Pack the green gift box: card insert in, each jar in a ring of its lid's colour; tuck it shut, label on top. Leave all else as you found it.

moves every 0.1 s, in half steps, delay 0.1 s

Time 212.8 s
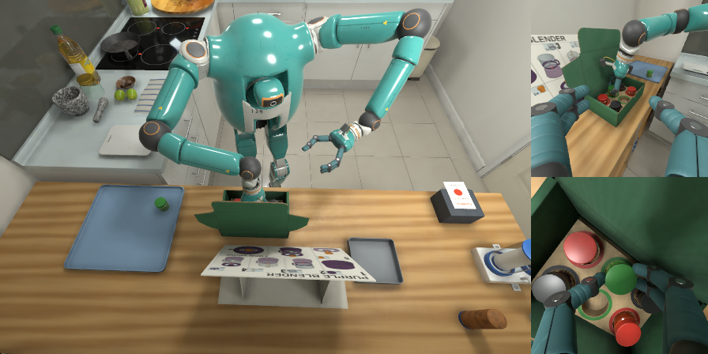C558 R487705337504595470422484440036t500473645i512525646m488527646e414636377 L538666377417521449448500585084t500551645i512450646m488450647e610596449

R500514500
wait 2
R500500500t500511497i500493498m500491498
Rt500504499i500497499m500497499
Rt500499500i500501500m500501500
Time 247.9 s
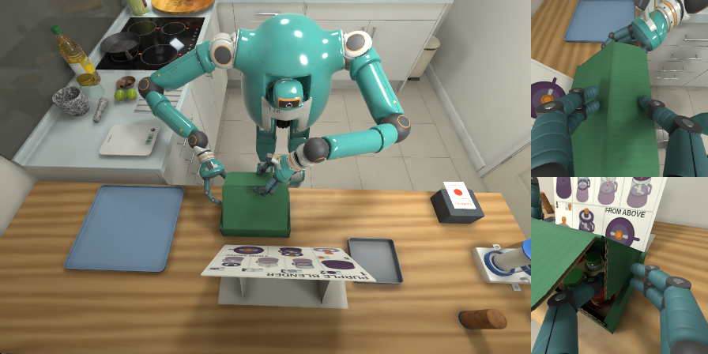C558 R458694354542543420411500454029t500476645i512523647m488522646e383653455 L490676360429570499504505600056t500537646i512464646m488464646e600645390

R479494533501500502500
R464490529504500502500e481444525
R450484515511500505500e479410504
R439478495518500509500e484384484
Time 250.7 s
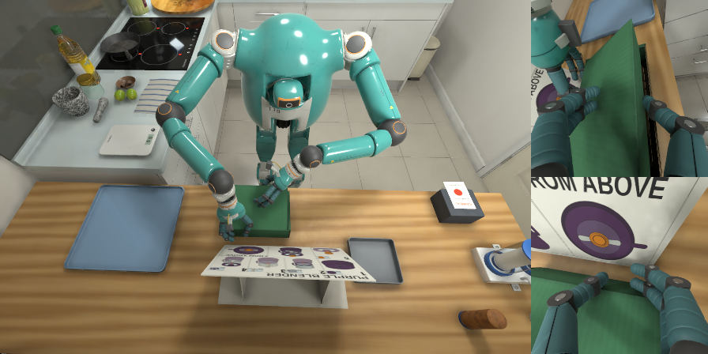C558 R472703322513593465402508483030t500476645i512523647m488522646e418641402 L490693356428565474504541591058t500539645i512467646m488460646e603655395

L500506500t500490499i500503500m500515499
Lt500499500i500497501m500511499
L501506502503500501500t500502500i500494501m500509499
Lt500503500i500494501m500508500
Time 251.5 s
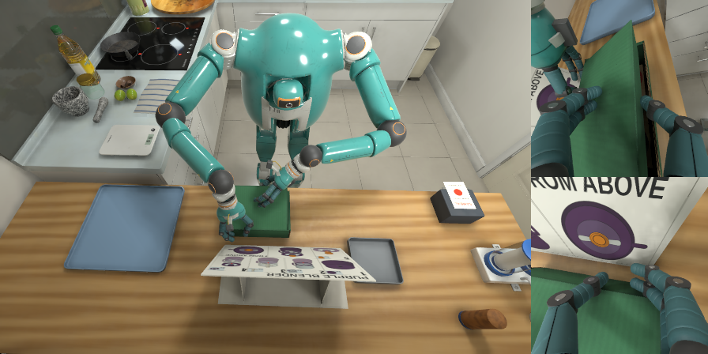C558 R472703322513593465402508483030t500476645i512523647m488523646e418641402 L490694356428564473504542591057t500538645i512467646m488460647e604656395

L485500520m500499500
L482498527t500500499i500500499m500499500e489502498
L482498527i500499500
L485506527504500499500t500501500i500499500
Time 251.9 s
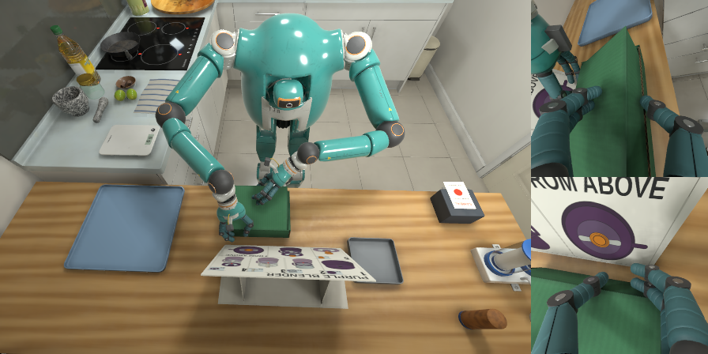C558 R472703322513593465402508483030t500476645i512523647m488523646e418641402 L488693359428564473504542591059t500538645i512468646m488456647e602657395

L492518524m500504500
L496526522m500507500
L498528516m500509500
L499528510m500510500
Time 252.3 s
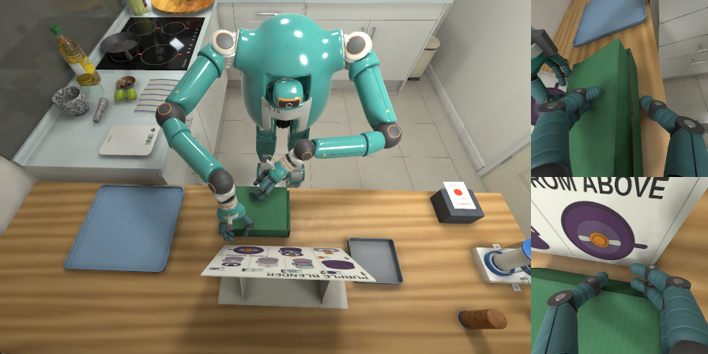C558 R472703322513593465402508483030t500476645i512523647m488523646e418641402 L486696364428564474504541591062t500539645i512467646m488452647e601660396

L500526507m500510500
L499522506m500511500
L501520504m500510499
L501514502m500510499
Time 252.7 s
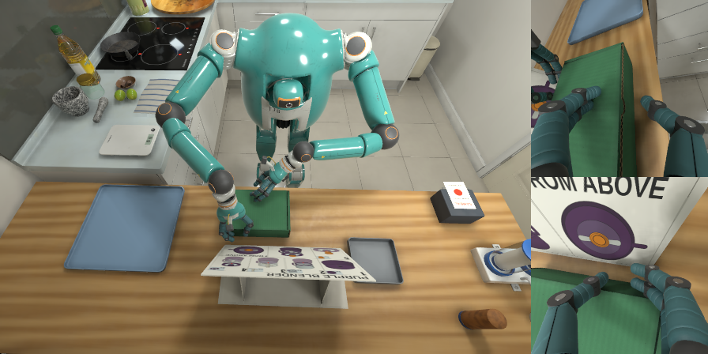C558 R472703322513593465402508483030t500476645i512523647m488523646e418641402 L486701366428564474504541591060t500539645i512467646m488456647e601663398

hold
hold
R498486497 L501482502t500497501i500503501
R497470495 L506456501t500489500i500511500m500513500
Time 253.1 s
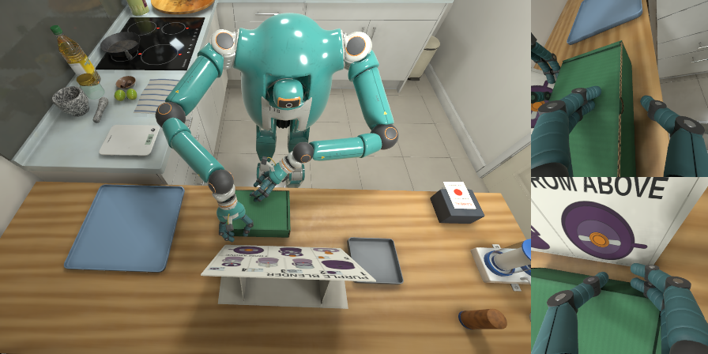C558 R472703322513593465402508483030t500476645i512523647m488523646e418641402 L486701366428564474504542591060t500539645i512467646m488457646e601664398

R496452491 L521434496501500504500t500488500i500512500m500512500
R493448493 L547438495500500507500t500488500i500505500m500512501
R487446499500498500500 L585456491501500512500t500495500i500504500m500511500e590464526
R478448510497494499500 L616480490499500517500t500495500m500505500e618466551
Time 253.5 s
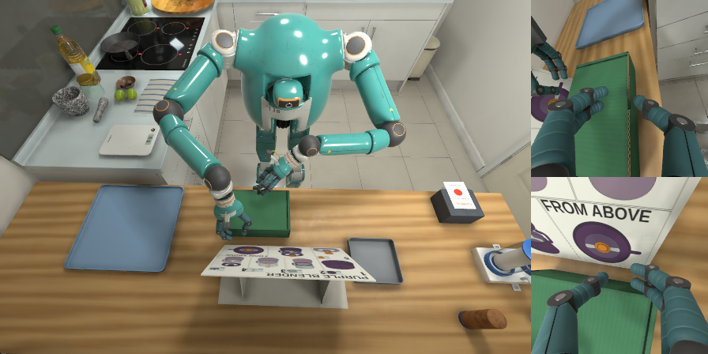C558 R471694321513593465402508483030t500476645i512523647m488523646e417637401 L491690366426563474503541591035t500527645i512477646m488472646e607658397

R463456527492488498500e445474532 L630492492498498518500t500499500i500501500m500501500e624464571
R447466543489482498500e426478552 L630494497494496516500t500494498i500504499m500503499e613456578
R438470551488480496500e421480565 L628492501490496514500t500499500i500501500m500502500
R437476554489480495500 L628496504489494512500t500496499i500503499m500504499
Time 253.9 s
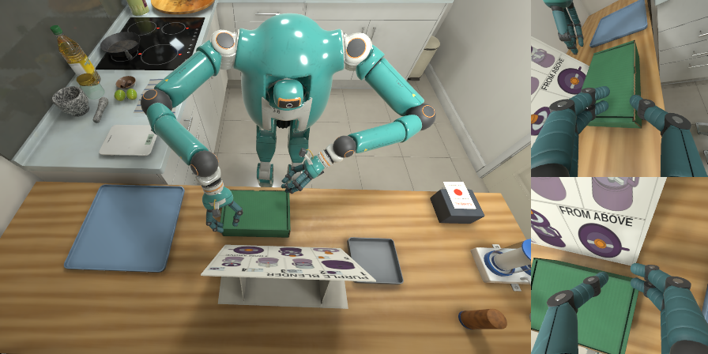C558 R463684326517590461404507475030t500476645i512523647m488523646e406631408 L518686364420553471496543590027t500522645i512479646m488477646e633650411

R441476549489480495500 L620496504488492508500t500501501i500499501m500500501
R446476546489482498500 L612496505486490504500e557478592
R448480545491482497500 L602498509486490504500t500502501
R451480542491484497500 L598500514487492502500
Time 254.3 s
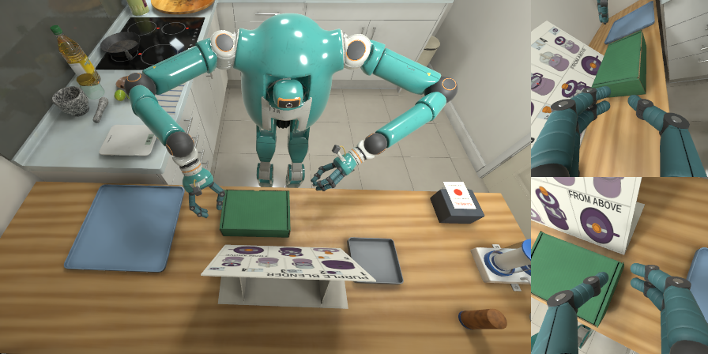C558 R451678337525586456408507460030t500476645i512523647m488523646e392627424 L544685364419544462488551585025t500521645i512479647m488479647e649639430

R453480541491484497500 L595498513486492500500
R453480541491484497500 L595500513484490498500
R450480541491484497500 L598502514483488497500
R447478543491482497500 L607500515481486496500
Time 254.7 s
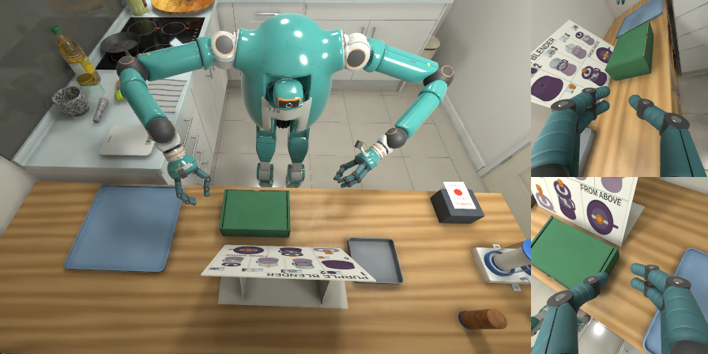C558 R440673346533582453414505449030t500476645i512523647m488523646e383622439 L566684367422539452482559578026t500522646i512479647m488478647e656642452

R445478547491482497500 L618502517479484495500
R448478545491482497500 L625502522480482492500e491530609
R456482539492484498500 L628504522481482489500e486526601
R464486529492488498500 L627506521483484485500
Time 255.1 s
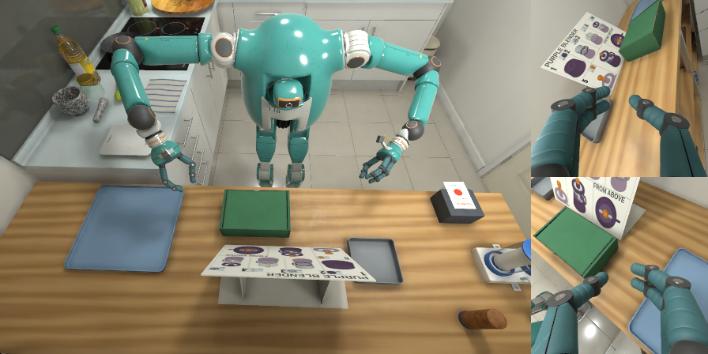C558 R429668356541577452422503438030t500476645i512523647m488523646e379614454 L591684370430535438476571567026t500522646i512479647m488478647e657648476

R473490521494490499500 L626506519484484484500
R483494514497494499500 L626506519484484484500
L626508519486484483500e481520547
R498498501 L628510518488484479500e488508532
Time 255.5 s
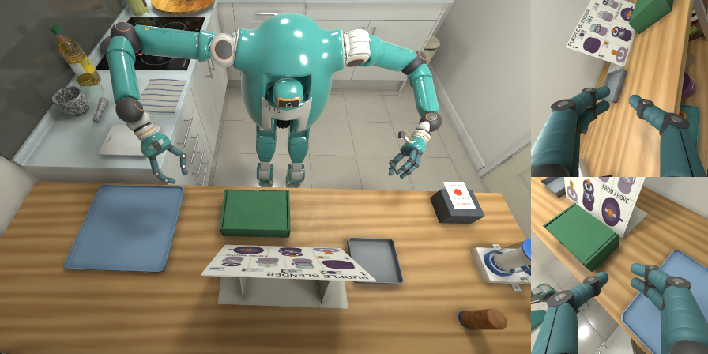C558 R423666361545575451426500432030t500476645i512523647m488523646e379608461 L619685375442533426477581554026t500522646i512479647m488478647e652655492

L627510516492486477500
L627510516494488477500
L625510515496488476500e501500497
L622510512498488475500e507494488
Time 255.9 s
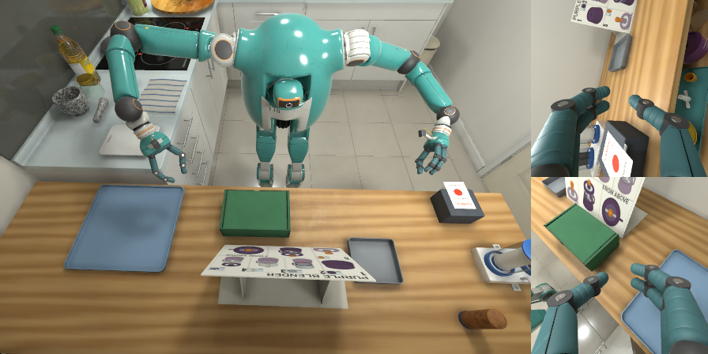C558 R422666361545575451426500432030t500476645i512523647m488523646e379607461 L648688379456536418486587546026t500522646i512479647m488478647e649657497

L613510511500490476500e509492482
L595510509501492480500
L571506505502494484500
L544504504501496490500
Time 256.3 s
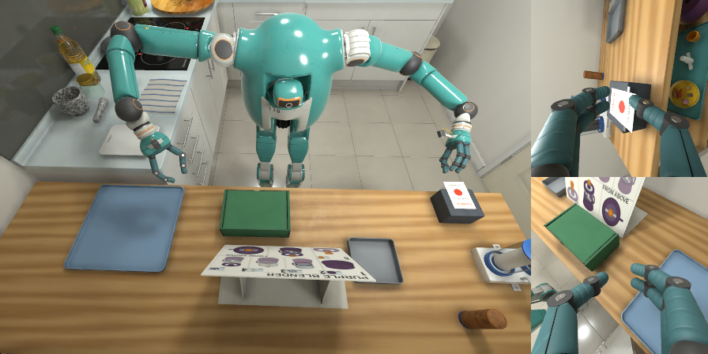C558 R422665361545575451426500432030t500476645i512523647m488523646e379608461 L672690381468542415498589545026t500522646i512479647m488478647e651656493

L517500501
hold
L500502500502500499500
hold
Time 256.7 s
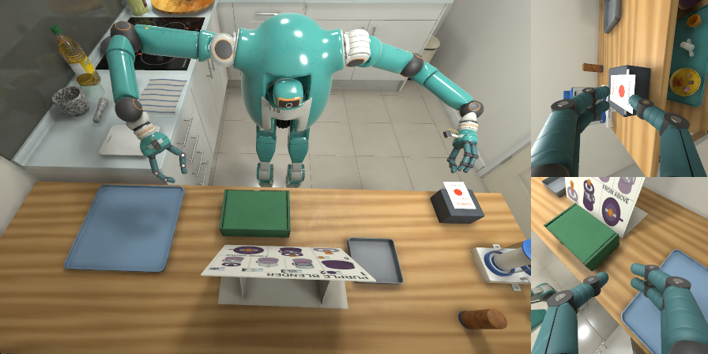C558 R422666361545575451426500432030t500476645i512523647m488523646e379608461 L678690381472543414501589545026t500522646i512479647m488478647e651656492

hold
L501520497487500502500
L501538494474500501500
L502550492469498501500
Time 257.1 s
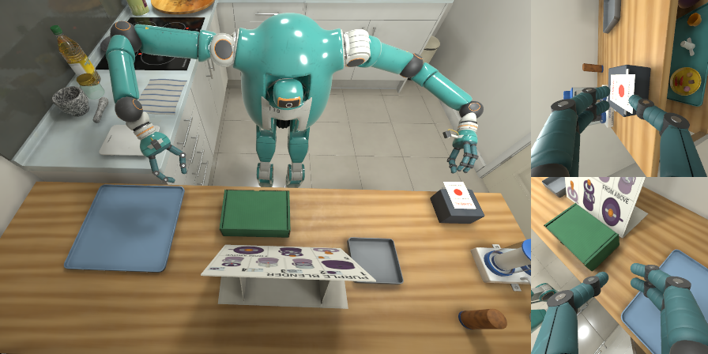C558 R422666361545575451426500432030t500476645i512523647m488523646e379608461 L678692381471541413501591542026t500522646i512479647m488478647e650659491

L501546487469498501500
L498534479478500500500
L498518472488500501500
L499508469
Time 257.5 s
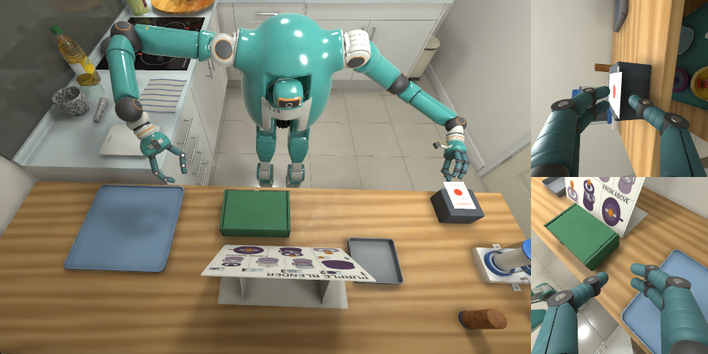C558 R422666361545575451426500432030t500476645i512523647m488523646e379608461 L678701378472522407500597523026t500522646i512479647m488478647e642675485

L499504474e505498479
L501500483
hold
hold
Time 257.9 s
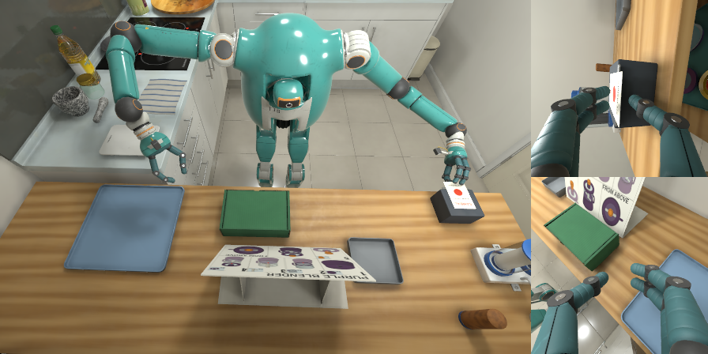C558 R422666361545575451426500432030t500476645i512523647m488523646e379608461 L678702373472520406500598521026t500522646i512479647m488478647e643676480

hold
Lt500495500i500505500m500505500
Li500506500m500506500
Lt500495500i500506500m500506500
Lt500495500i500506500m500506500
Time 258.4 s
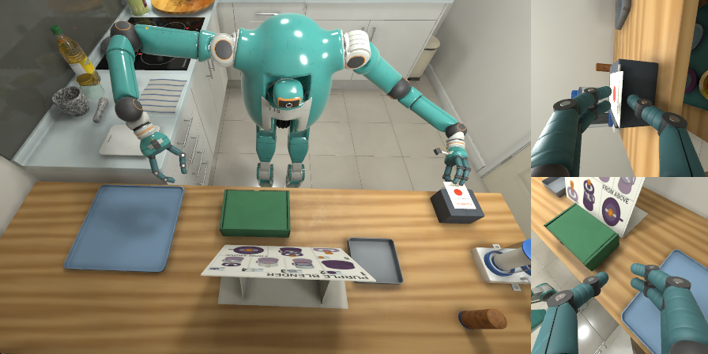C558 R422666361545575451426500432030t500476645i512523647m488523646e379607461 L678702373472520406500598521019t500518646i512482647m488482647e643676480

Lt500495500i500506500m500506500
Lt500495500i500506500m500507500
Lt500495500i500506499m500507499
Lt500495500i500506499m500507499
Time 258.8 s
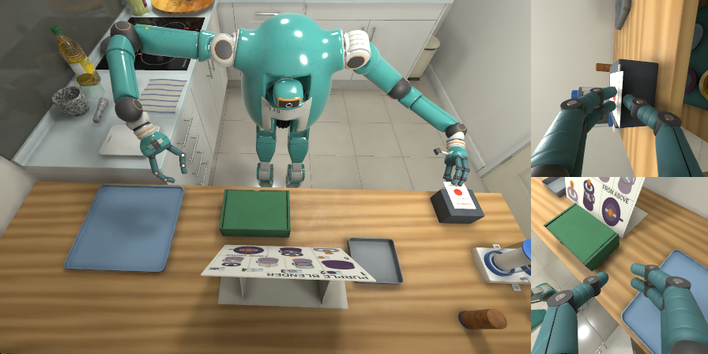C558 R422666361545575451426500432030t500476645i512523647m488523646e379607461 L678702373472520406500598521007t500513646i512489647m488489647e643676480

Lt500495500i500505500
Lt500499499i500501499m500502499
L500500500t500495497i500504498m500505497
L500494500t500490494i500507496m500509495
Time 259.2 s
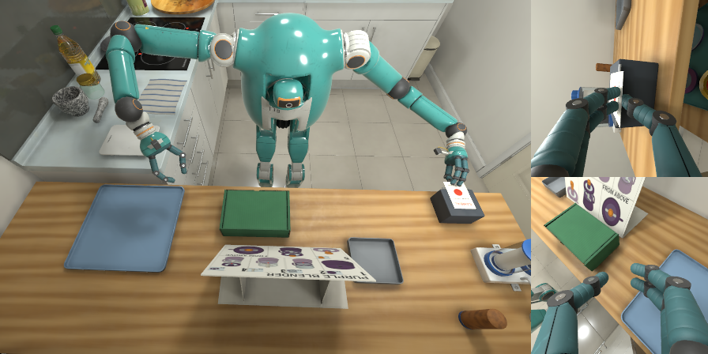C558 R422666361545575451426500432030t500476645i512523647m488523646e379608461 L678702373472520406500598521000t500509646i512494647m488492647e643676480

L501488502499500498500t500488494i500508496m500510495
L502478506i500508496m500510496
L502470511
L504458514i500509496
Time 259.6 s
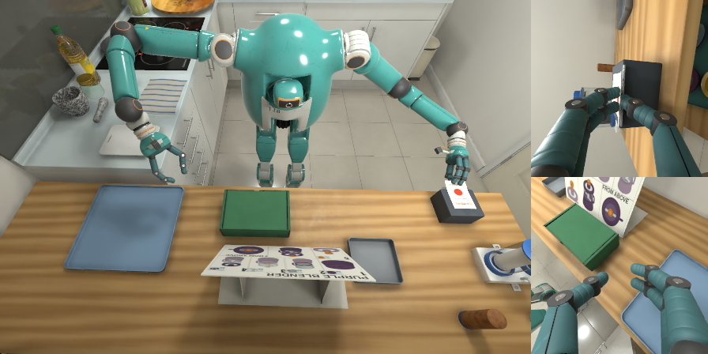C558 R422666361545575451426500432030t500476645i512523647m488523646e379608461 L678699373472520406501598521000t500507644i512494646m488494646e643675481

R500500500 L501450516
L478450510503506501500
L448456501506512501500e513470530
L417466488508518504500e513470523
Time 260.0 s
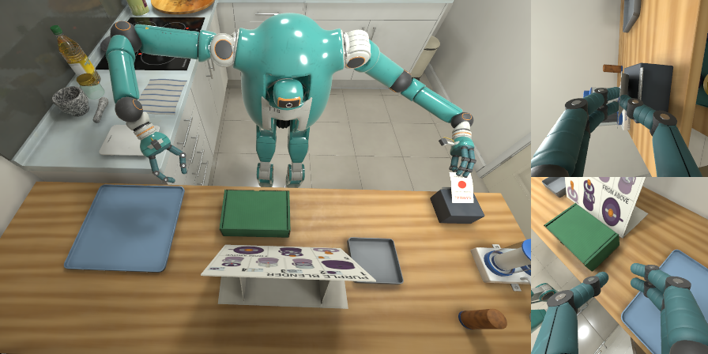C558 R423666361545575451426500432030t500476645i512523647m488523646e379608461 L677690376470521407501598522000t500507644i512494646m488494646e645671487

L392480479509524506500e511476509
L381484474511526505500
L381486474511526505500
L381486474511524505500e517478482
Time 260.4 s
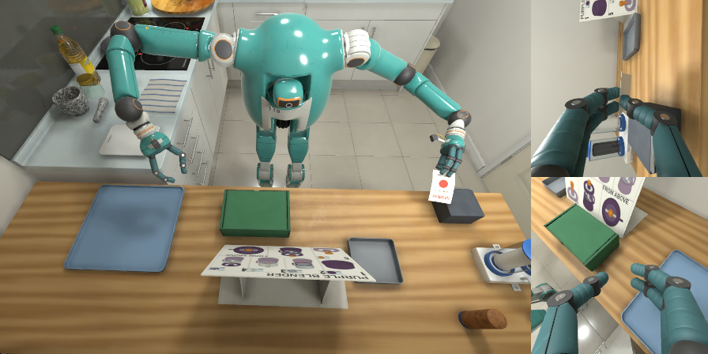C558 R422665361545575451426500432030t500476645i512523647m488523646e379608461 L655684372455526414502596528000t500507644i512494646m488494646e648665489

L378482473511524505500e522470471
L380482475512524504500
L381478474514522503500
L381482476516520502500
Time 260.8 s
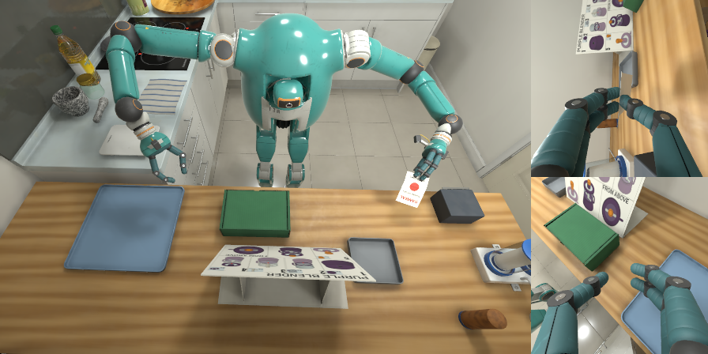C558 R422665361545575451426500432030t500476645i512523647m488523646e379607461 L628680367440531426504593535000t500507644i512494646m488494646e652659484

L378478476516518502500e523452437
L379478478516516502500e521442428
L381478476514516500500
L379476478515514497500
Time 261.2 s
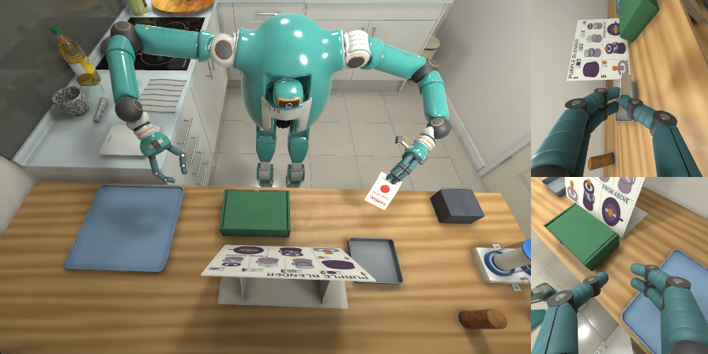C558 R422666361545575451426500432030t500476645i512523647m488523646e379608461 L601676362430538439509589545000t500507644i512494646m488494646e656649471

L380474479517510496500e499448405
L381474481518508495500e487480405
L380474482518506495500e474518400
L378474483519502492500e464524392
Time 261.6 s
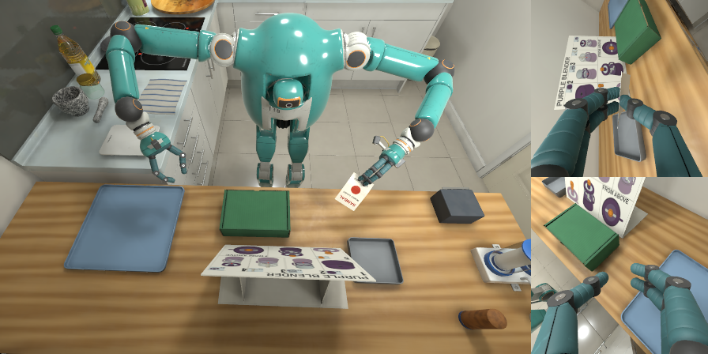C558 R422665361545575451426500432030t500476645i512523647m488523646e379608461 L574671357427547451516582555000t500507644i512494646m488494646e656640450

L377472486519496489500e451514384
L376468487517490486500
L374476491516484484500
L374482495511476481500
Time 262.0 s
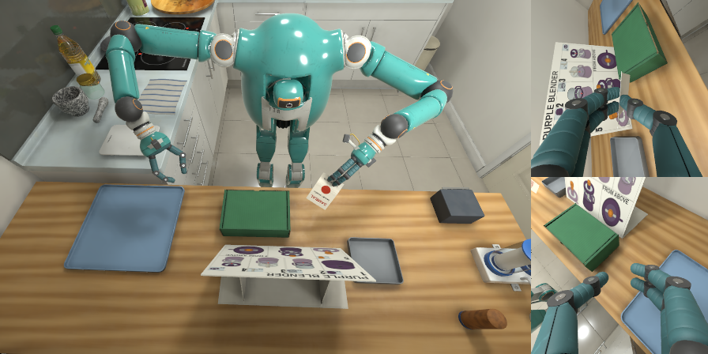C558 R423665361545575451426500432030t500476645i512523647m488523646e379607461 L548666355432559457521572566000t500507644i512494646m488494646e645644425

L374488498504470478500
L374506503491462479500
L376524506479460483500t500491496
L386542506464464490500
